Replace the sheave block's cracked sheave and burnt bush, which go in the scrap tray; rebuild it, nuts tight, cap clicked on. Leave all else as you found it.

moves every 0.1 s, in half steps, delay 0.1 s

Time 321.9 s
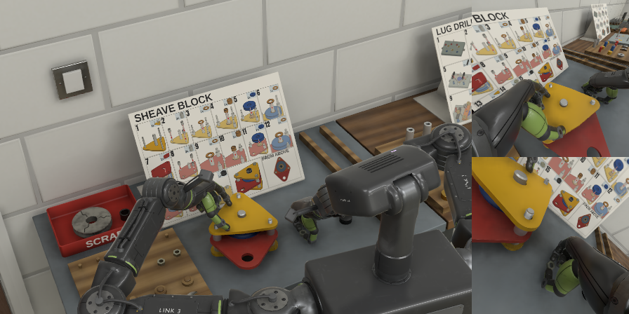C536 R524789564500600500455500589007t518531607i518563608m506543574r490540566l479539559e606729568 L476765557555583498493502400047t519496623i515411624m506456574r490460566l479461559e423744465

Ri501495500
Rt499498499i500499499
Rt500501498i500498498m500500498r500500498l500500499
R501502504t501505497i501496497m500500497r500500497l501500497 Li496500499
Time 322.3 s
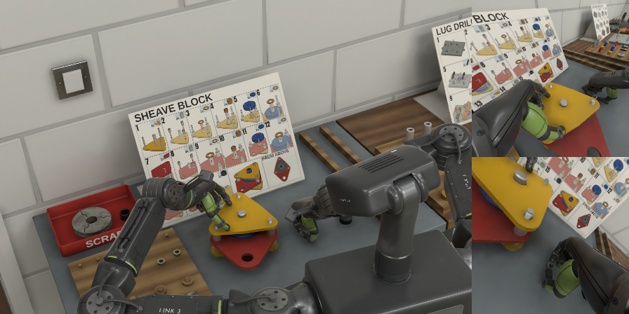C536 R524789564500600500455500589006t517530606i518560608m506543574r490540565l479539559e606729568 L476765557555583498493502400047t519496623i515411624m506456574r490460566l479461559e423744465

Ri501496498m500500497 Lt495500501
Rt501506499i501494498m500500497r500500497l501501497
R501498502t500505498m500500497r500500497l501501497
R501492502i501493497m500500497
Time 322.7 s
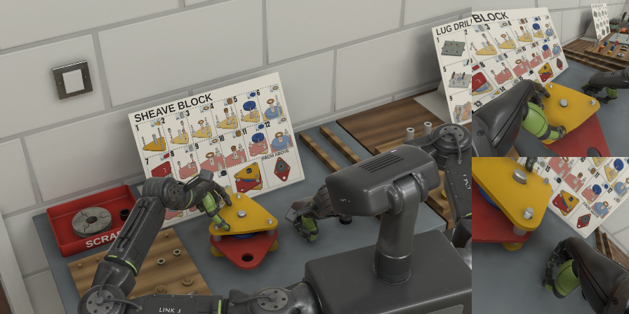C536 R524789564500600500455500589004t518532606i519560608m506543570r490540562l479540555e606729568 L476765557555583497493502400048t520496624i515411624m506456574r490460566l479461559e423744465

R501480502m500500497r500500497l500500498 Lt492499500
R501462502m500500497l500500498
R499444502
R499422502499502498500m500500497r500501498l500501498
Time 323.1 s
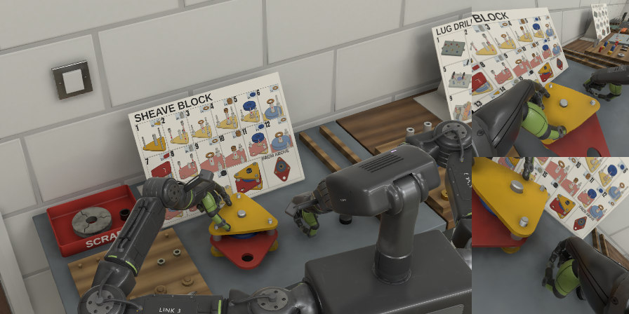C536 R524784564500600500455500589004t518532606i519560608m506543567r490540559l479540553e607726568 L476765557555583498493502400048t520497624i515411624m506456574r490460566l479461559e423744465

R489410499 L503534497
R472412490500502500500
R454430479m500501498r500501499l500501499
R434460470 Li496499501
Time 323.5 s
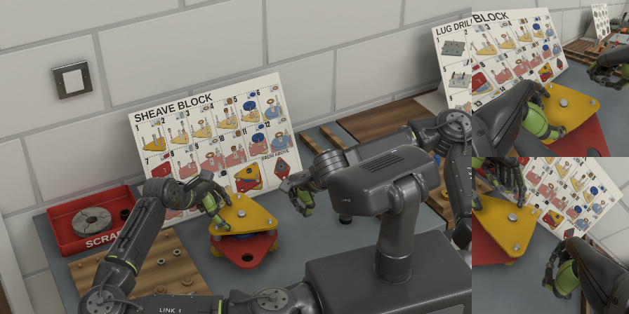C536 R520766562500600500457500590004t518532606i519560608m506544564r490541557l479541552e605717565 L476765557555583498493502400048t520497624i515411624m506456574r490460566l479461559e423744465

R427486468500502500500
R440498474m500501500r499501499
R462502485
R479502492 Lt492500499
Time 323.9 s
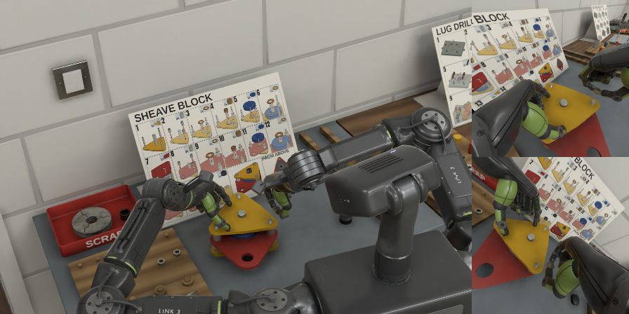C536 R506762555500600500457500591005t518532606i519560608m506545563r490542556l478542551e590713561 L476765557556583498493503400047t520496624i515411625m506456574r490460566l479461559e423744465

R489502497 Li496500499
Lt492500499
Lt492500500
hold
hold
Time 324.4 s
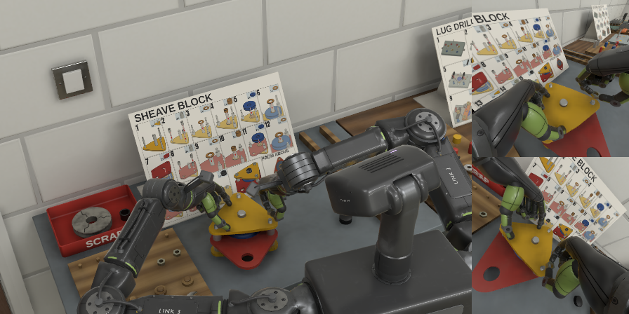C536 R504762554500600501458499591005t518532606i519560608m506545563r490542556l478542551e586713560 L476765557555583499493503400048t520496623i515411624m506456574r490460566l479461559e423744465

Lt492500500
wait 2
R499502502
R499506502
R498510501
R498512499 Li497500499
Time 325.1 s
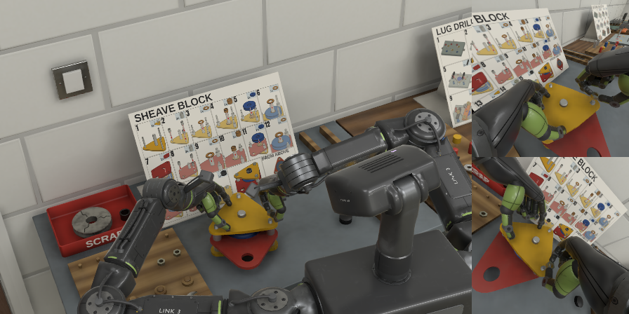C536 R504764554500600501458499591005t518532606i519560608m506545563r490542556l478542551e586713560 L476765557555583498493503400048t520496623i515411624m506456574r490460566l479461559e423744465

R498512499 Lt492501500
R498510499
R500510500 Li496500500
R501512502
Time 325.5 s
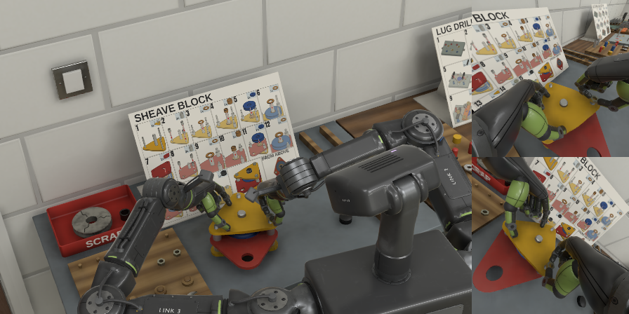C536 R503766553500600501458499591005t518532606i519560608m506545563r490542556l478542551e585714561 L476765557555583498493502400048t520497623i515411623m506456574r490460566l479461559e423744465

R501512502 Lt491500500
R501508504 Lt492500500
Lt492499500
R499500504 L504534499i496500501
hold
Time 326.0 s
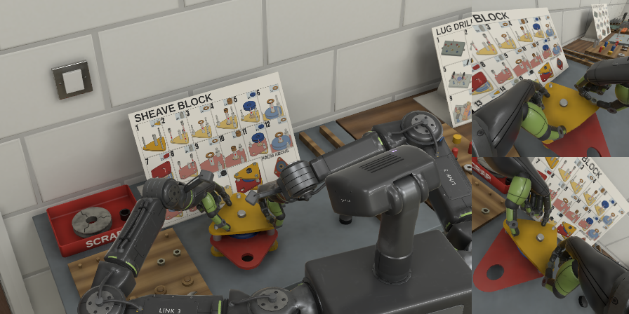C536 R503767553500600501457499591005t518532606i519560608m506545563r490542556l478542551e585715561 L476765557555583498493502400048t520496623i515410623m506456574r490460566l479461559e423744465

hold
Lt492498500
L504536499
Lt492498501
hold
R501500504500510500500 Lt492498501
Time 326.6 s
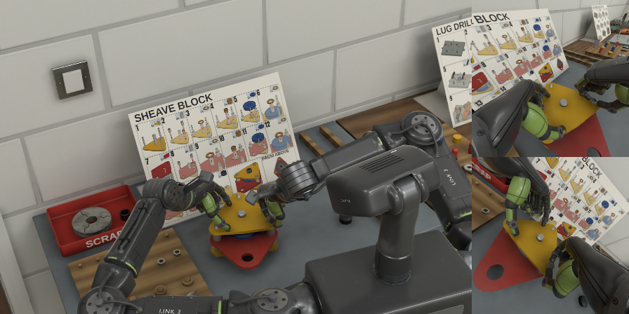C536 R503767553500600501458499591005t518532606i519560608m506545563r490542556l478542551e585715561 L476765557555583499493503400047t520496624i515411625m506456574r490460566l479461559e423744464

R501502504499526498500 Lt492498500
R501502504499534498500 Li496500499
R501502504500538500500
R501502504498528501500
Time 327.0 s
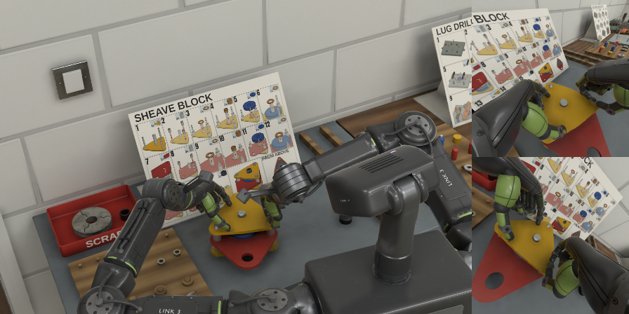C536 R503767553500600501475499597005t518532606i519560608m506545563r490542556l478542551e581714559 L476765557556583498493503400047t520496624i515410624m506456574r490460566l479461559e423744465

hold
hold
Rt500503499i500495498
Rt500501500i500498500
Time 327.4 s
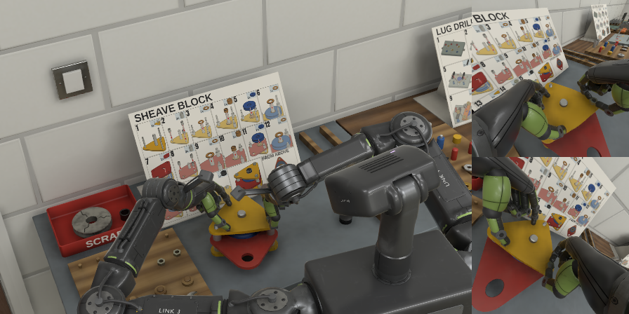C536 R503767553500600500484500599005t518532606i518560608m506545563r490542556l478542551e578713558 L476765557555583498493502400047t520496624i515410624m506456574r490460566l479461559e423744465

R501502504500502500500t500499500i500501500
Rt500496500i500504500 Lt492497500
Rt500495501
Ri500503500
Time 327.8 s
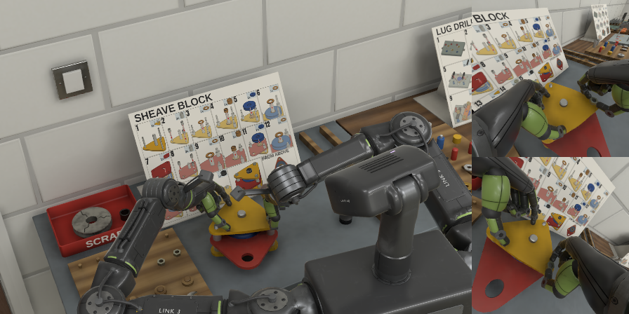C536 R504767553500600501485499599010t518529607i518563608m506545563r490542556l478542551e578713558 L476765557555583498493502400047t520496624i515410624m506456574r490460566l479461559e423744465

Rt499500500i500502500m500499504r500498502l500499501
Rm500498507r500498506l501498505
R499500504500496500500m500498508r500500505l500499504
R501500502498482499500m500500506r500500503l500499503
